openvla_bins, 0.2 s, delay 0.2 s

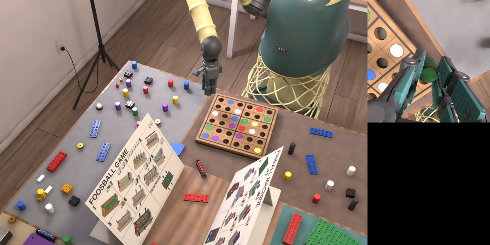R 113 -152 1782, 0 66 75, -24 -73 64, 22. Base. Camera 1373, -1 -65 -76

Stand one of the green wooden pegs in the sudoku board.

143 127 126 128 109 107 36 128 128 128
